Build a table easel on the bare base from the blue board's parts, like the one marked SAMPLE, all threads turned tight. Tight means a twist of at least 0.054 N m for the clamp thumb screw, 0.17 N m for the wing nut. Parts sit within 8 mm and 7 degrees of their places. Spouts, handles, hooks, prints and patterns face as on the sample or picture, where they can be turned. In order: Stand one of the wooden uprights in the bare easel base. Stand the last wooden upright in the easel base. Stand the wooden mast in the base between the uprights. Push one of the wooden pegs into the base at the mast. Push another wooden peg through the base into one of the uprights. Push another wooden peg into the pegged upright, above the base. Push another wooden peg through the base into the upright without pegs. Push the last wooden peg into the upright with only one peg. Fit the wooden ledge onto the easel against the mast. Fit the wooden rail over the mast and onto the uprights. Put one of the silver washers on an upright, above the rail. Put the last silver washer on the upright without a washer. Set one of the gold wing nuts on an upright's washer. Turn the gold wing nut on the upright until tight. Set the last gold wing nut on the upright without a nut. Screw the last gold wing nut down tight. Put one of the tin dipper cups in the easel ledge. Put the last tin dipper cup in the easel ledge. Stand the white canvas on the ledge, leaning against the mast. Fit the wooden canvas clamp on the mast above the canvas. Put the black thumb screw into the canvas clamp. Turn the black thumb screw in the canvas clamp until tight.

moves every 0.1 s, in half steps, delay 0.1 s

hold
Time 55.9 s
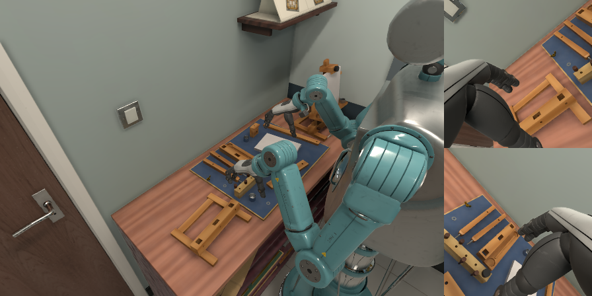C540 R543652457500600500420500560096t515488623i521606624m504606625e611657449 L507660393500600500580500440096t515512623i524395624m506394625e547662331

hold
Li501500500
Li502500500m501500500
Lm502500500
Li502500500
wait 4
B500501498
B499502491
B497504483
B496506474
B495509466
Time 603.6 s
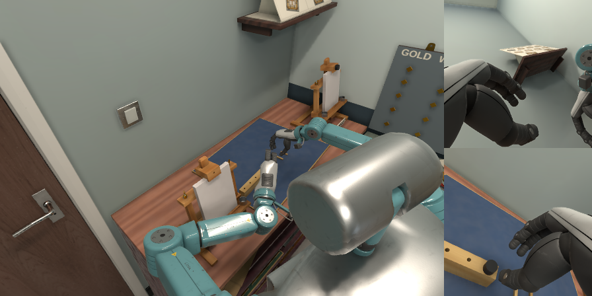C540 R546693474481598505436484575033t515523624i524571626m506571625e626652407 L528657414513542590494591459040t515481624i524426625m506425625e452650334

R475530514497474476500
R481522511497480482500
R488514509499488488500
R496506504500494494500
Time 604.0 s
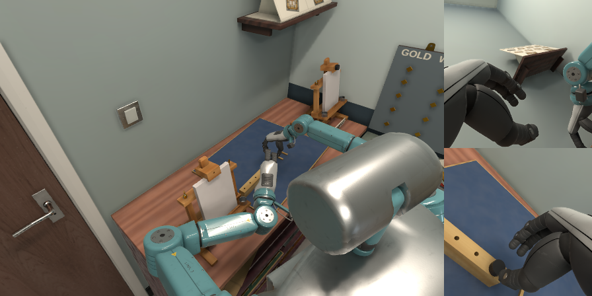C540 R541699476497600500421497562033t515523624i524571626m506571625e612651411 L528657415513542590494591459040t515481624i524426625m506425625e452650334

hold
R500500500
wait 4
R500500498
hold
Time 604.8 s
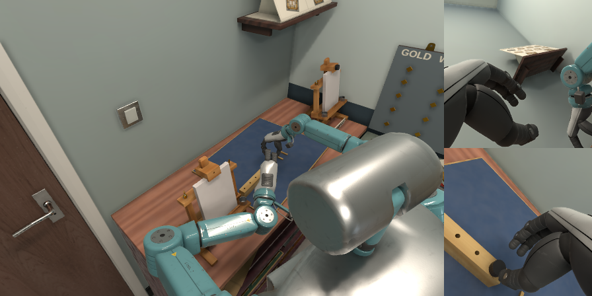C540 R541700477499600500420500560033t515523624i524571626m506571625e610651411 L528657414513542590494591459040t515481624i524426625m506425625e452649333

hold
hold
R500512502500500498500
R500524502
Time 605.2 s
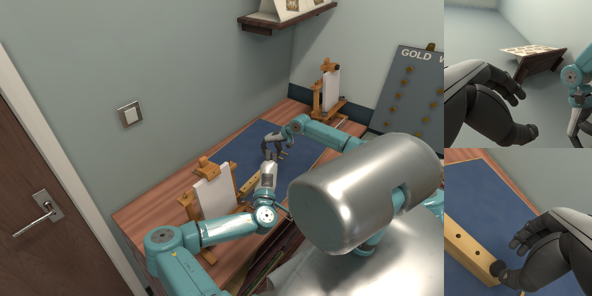C540 R541700477499600500420500560033t515523624i524571626m506571625e610651411 L528657414513542590494591459040t515481624i524426625m506425625e452649333

R498532502
R498532502
R500530500
R500524500
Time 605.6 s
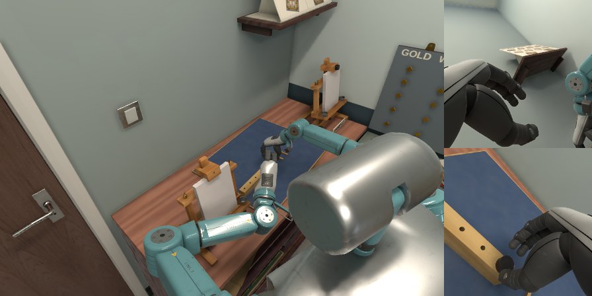C540 R540707477500600500420500560033t515523624i524571626m506571625e608653411 L528657414513542590494591459040t515481624i524426625m506425625e452650333

R500518500
R500510500
R500504500
hold
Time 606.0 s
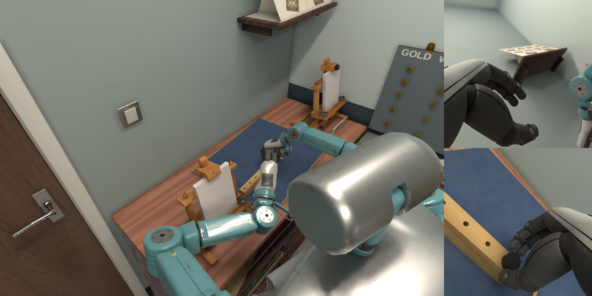C540 R541710477500600500420500560033t515523624i524571626m506571625e607655410 L528657414513542590494591459040t515481624i524426625m506425625e452649333

hold
Rt500505500i500493500m500495500
hold
Rt500505500i500493500m500495500
Rt500504500i500493500m500495500
Rt500504500i500493500m500495500
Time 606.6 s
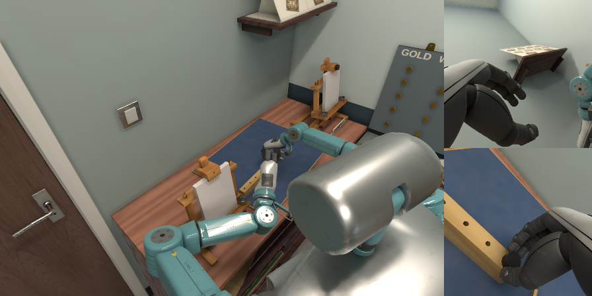C540 R541710477500600500420500560023t516528624i524565626m506566625e607655410 L528657414513542590494591459040t515481624i524426625m506425625e452649333

Rt500499500i500498499m500495500
Rt500502500i500497499m500499500
Rt500507498i499495498m500498498
Rt501513497i499493498m500497498
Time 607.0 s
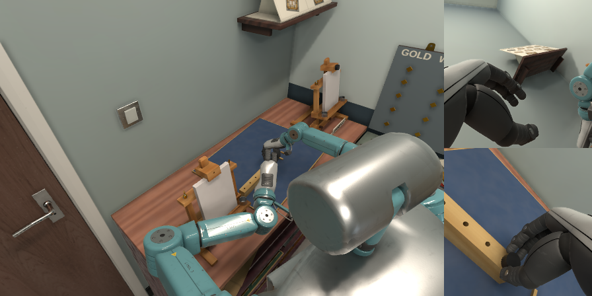C540 R540710477500600500420500560020t515527625i524562626m506562626e607655410 L528657414513542590494591459040t515481624i524426625m506425625e452649333

Rt501511497
Rt501511497
Rm500496498
Ri499493498
